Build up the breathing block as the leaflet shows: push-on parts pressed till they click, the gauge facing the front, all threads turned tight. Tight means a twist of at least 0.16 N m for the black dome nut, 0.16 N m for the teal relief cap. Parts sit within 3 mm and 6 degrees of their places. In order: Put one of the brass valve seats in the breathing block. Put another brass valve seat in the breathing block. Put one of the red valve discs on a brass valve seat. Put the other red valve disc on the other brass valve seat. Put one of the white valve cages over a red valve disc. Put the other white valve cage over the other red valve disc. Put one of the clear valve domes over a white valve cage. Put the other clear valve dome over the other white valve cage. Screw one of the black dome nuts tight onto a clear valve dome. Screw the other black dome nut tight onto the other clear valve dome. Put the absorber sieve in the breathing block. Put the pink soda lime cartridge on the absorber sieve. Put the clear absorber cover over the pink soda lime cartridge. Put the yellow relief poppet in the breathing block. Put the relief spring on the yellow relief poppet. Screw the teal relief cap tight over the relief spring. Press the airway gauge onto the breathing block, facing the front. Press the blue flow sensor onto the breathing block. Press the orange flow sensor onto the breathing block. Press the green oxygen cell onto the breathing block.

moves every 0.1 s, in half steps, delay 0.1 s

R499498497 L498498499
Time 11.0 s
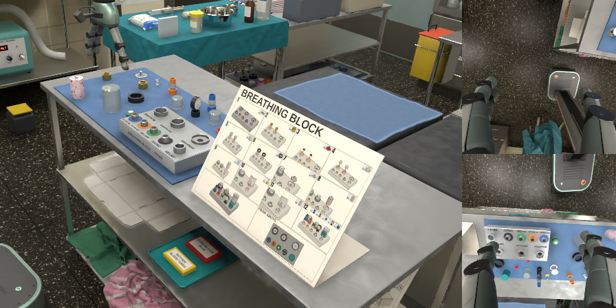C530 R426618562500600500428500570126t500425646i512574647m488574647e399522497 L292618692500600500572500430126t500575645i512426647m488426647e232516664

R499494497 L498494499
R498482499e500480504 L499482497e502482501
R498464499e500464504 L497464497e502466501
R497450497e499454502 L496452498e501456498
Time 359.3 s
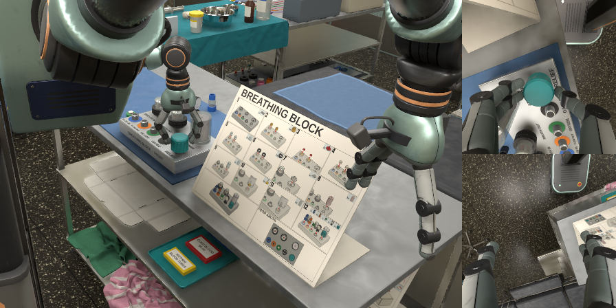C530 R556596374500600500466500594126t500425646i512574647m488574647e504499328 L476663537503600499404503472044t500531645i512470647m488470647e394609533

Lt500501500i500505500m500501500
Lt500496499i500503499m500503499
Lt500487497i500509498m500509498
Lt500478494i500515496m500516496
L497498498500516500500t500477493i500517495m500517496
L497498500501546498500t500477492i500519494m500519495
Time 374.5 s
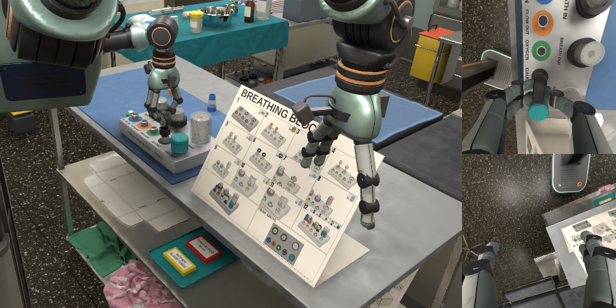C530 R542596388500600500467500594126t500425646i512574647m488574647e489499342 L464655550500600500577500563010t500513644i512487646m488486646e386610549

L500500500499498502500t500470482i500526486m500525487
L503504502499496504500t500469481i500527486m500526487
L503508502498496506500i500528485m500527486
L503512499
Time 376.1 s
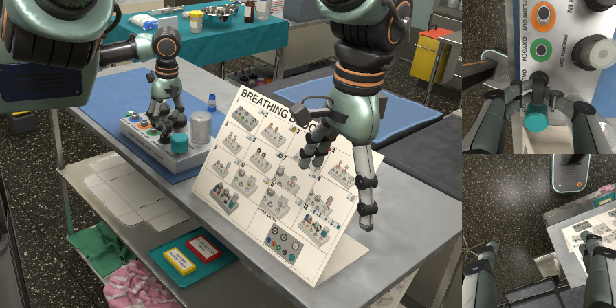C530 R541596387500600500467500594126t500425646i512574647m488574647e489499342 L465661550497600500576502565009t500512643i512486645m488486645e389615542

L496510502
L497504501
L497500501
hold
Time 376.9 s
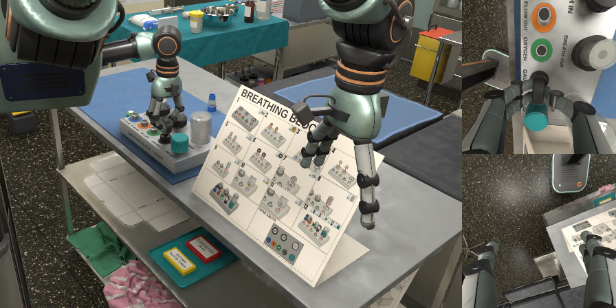C530 R542596387500600500467500594126t500425646i512574647m488574647e489499342 L465661550497600499576503565009t500512644i512486646m488486645e389615543

L497496501
R496498499
hold
Lt500476487i500521491m500521491
Lt500491497i500507498m500507498
Lt500501500i500499500m500499500
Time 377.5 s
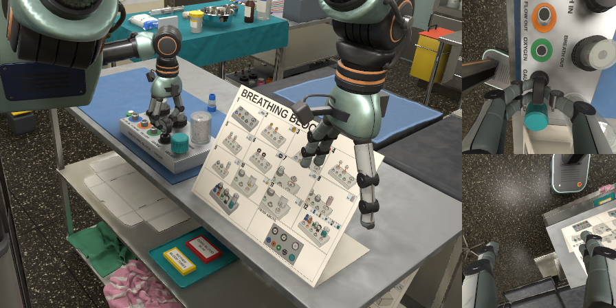C530 R542596387500600500467500594126t500425646i512574647m488574647e489500342 L465660550497600499576503565010t500513644i512486646m488486646e389615543

Lt500502500i500498500m500498500
Lt500503499i500497499m500497499
Lt500503499i500496499m500496499
Lt500511500i500490500m500490500
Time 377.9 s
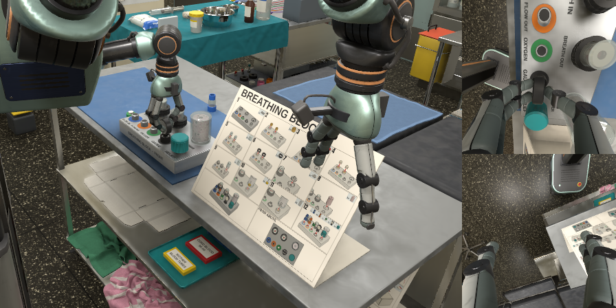C530 R542596387500600500467500594126t500425646i512574647m488574647e489499342 L465660550497600499576503565017t500517644i512483646m488482645e389615543

Lt500510501m500491501
Lt500508501i500493501
Lt500504501
L498494499
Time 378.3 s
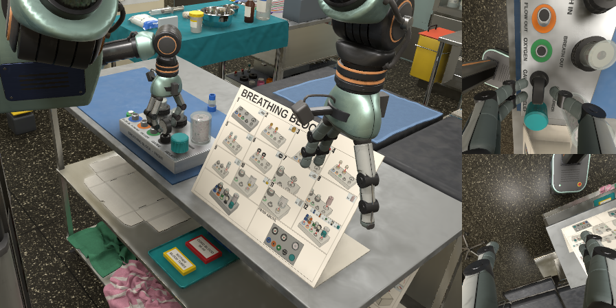C530 R542596387500600500467500594126t500425646i512574647m488574647e489499342 L465660550497600499576503565036t500527645i512474646m488474646e389615543

L497478501501500496500
L497460501503500492500
L496450499
L496454499
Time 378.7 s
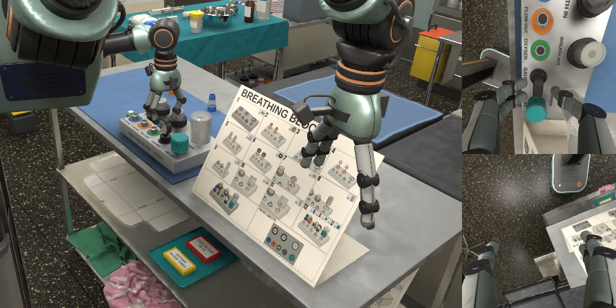C530 R542596387500600500467500594126t500425646i512574647m488574647e489499342 L465655550500600500576500565037t500527645i512474647m488474646e387612547

L498470499
hold
hold
hold
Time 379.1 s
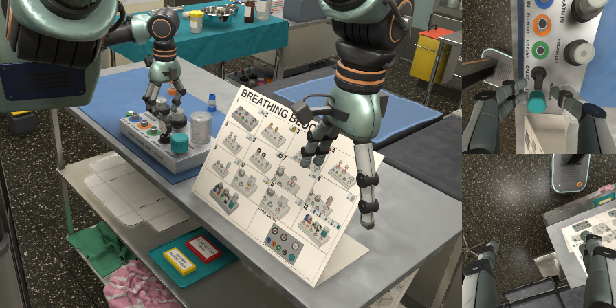C530 R542596388500600500467500594126t500425646i512574647m488574647e489499342 L465650550500600500576500565037t500527645i512474647m488474646e387609552

hold
hold
L496500502
hold
hold
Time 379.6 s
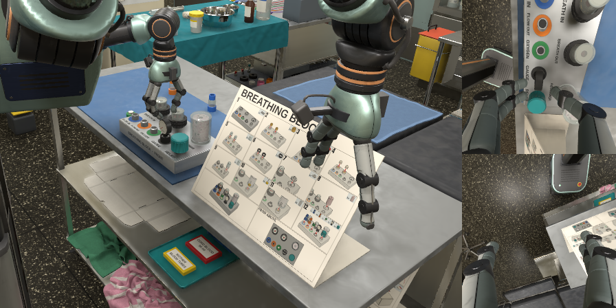C530 R542596388500600500467500594126t500425646i512574647m488574647e489500342 L465650550500600500576500565037t500527645i512474647m488474646e387608552

hold
B499504500
B496515500
B493530500
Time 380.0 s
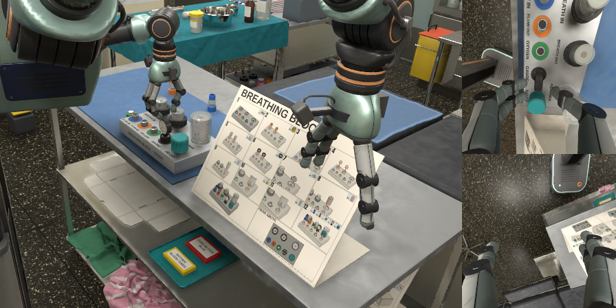C530 R542597388499600500467499594126t500425646i512574647m488574647e488500344 L464649551500600501576500565037t500527645i512474647m488474646e386608555

B490543500
B487552501
B486557501
B487555500
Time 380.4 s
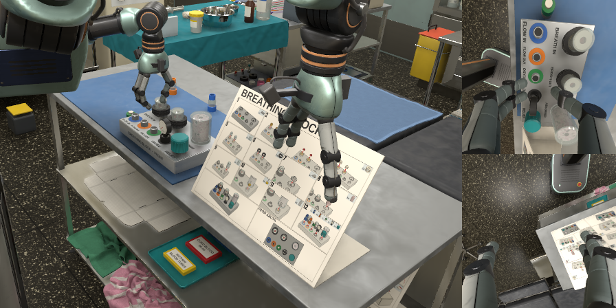C530 R529596408500600500467500594126t500425646i512574647m488574647e476499362 L451650571500600500576500565037t500527645i512474647m488474646e373607573

B489548500
B491537500
B494523500
hold
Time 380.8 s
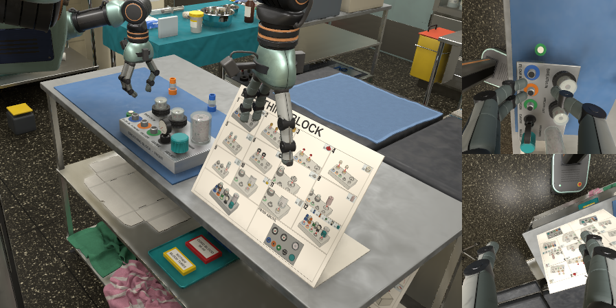C530 R519596423500600499467501594126t500425646i512574647m488574647e467500376 L442650586500600500576500565037t500527645i512474647m488474646e365609587

hold
hold
hold
hold
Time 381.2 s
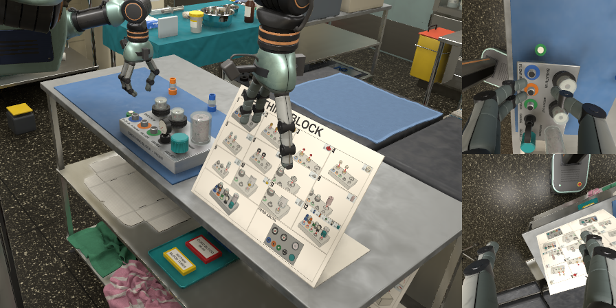C530 R521597421500600500467500594126t500425646i512574647m488574647e467499376 L443649584500600500576500565037t500527645i512474647m488474646e365608587

hold
hold
hold
hold
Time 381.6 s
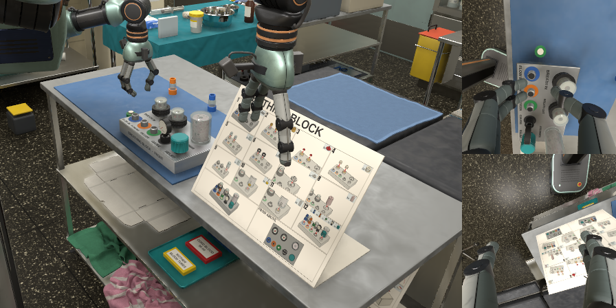C530 R519596423500600500467500594126t500425646i512574647m488574647e467499376 L442650585500600500576500565037t500527645i512474647m488474646e364608587

hold
L520498517500498500500
L543498537500496500500
L563500553500492500500
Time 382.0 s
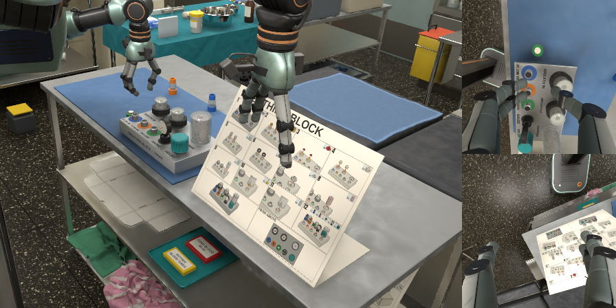C530 R520596422500600500467500594126t500425646i512574647m488574647e467499376 L447650588500600500575500566037t500527645i512474647m488474646e370610586

L574500559500490500500
L579498562500490500500
L577498561501490498500
L577500564501490498500
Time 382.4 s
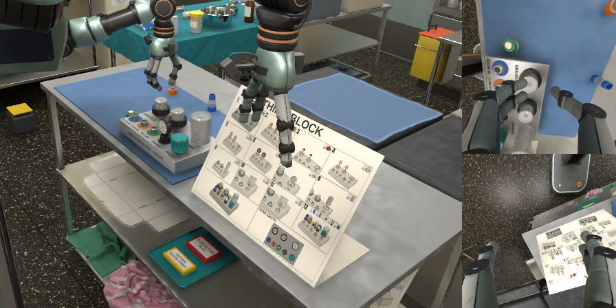C530 R520596422500600500467500594126t500425646i512574647m488574647e467500376 L463650601500600499570501572037t500527645i512474647m488474646e389614584

L577504564503488500500
L579506565503488500500
L577510564501488498500
L574518561501490498500
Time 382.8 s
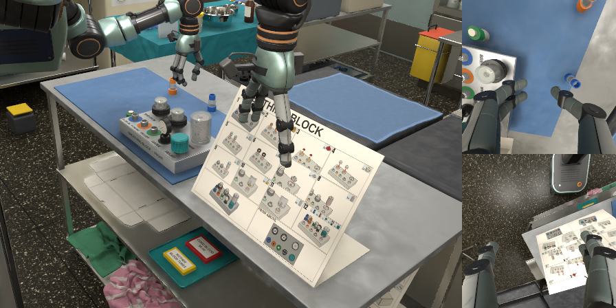C530 R520596422500600500467500594126t500425646i512574647m488574647e467500376 L478651613499600499564501576037t500527645i512474647m488474646e405612584

L573528560503490500500
L565540553503490500500
L552548544501490498500
L531550526
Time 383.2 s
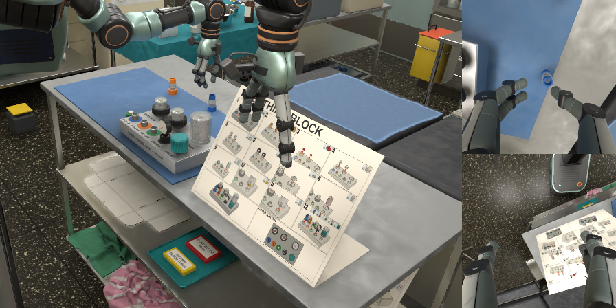C530 R520596422500600500467500594126t500425646i512574647m488574647e467500376 L495660626499600499558502581037t500528645i512474647m488474646e427601584

L509540511504496498500
L499524504
hold
hold
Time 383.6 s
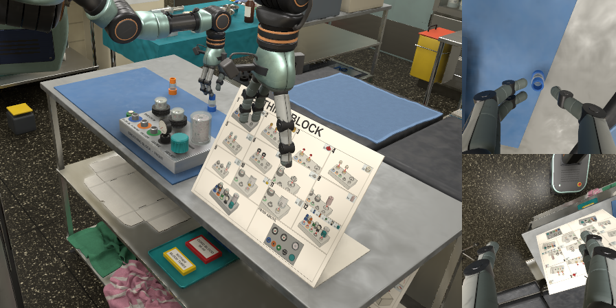C530 R520596422500600500467500594126t500425646i512574647m488574647e467500376 L496666628500600500557500582037t500528645i512474647m488474646e430600584

hold
L498514499t500496500i500504500m500504500
L497526498i500505500
L497526498t500496500i500505500m500504500
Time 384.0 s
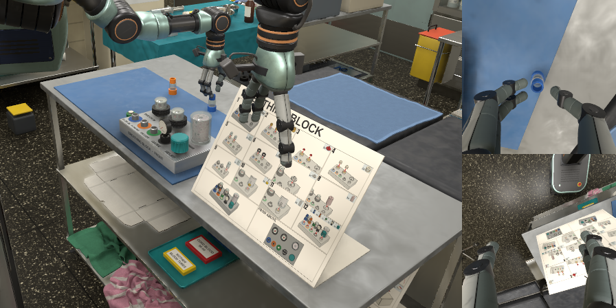C530 R520596422500600500467500594126t500425646i512574647m488574647e467500376 L496669627500600500557500582032t500525645i512476647m488476646e430600583

L496518499t500496500i500505500m500504500
L496510499t500496500i500505500m500504500
Lt500496500i500505500m500504500
Lt500496500i500505500m500504500
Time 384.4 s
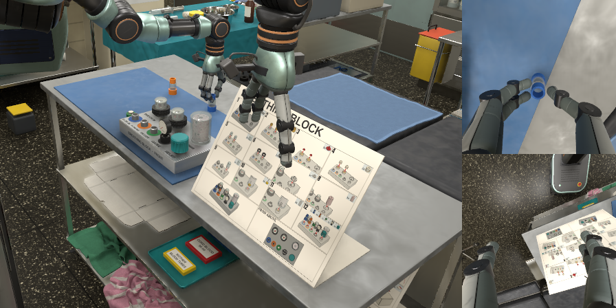C530 R520596422500600500467500594126t500425646i512574647m488574647e467500376 L496671628500600500557500583023t500521645i512481647m488480646e431600583

Lt500496500i500505500m500504500
Lt500496500i500505500m500504500
Lt500501500i500501500m500504500
Lm500504500
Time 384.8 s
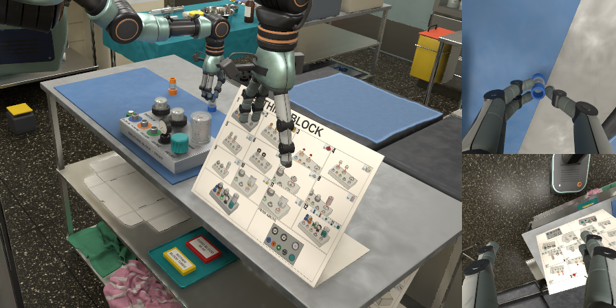C530 R520596422500600500467500594126t500425646i512574647m488574647e467500376 L496671628500600500557500582016t500518646i512485647m488485646e431600583

Lm500504500
L497494500m500505500
L494468498498500499500i500501500m500500499
L490440493t500491497i500507498m500505498
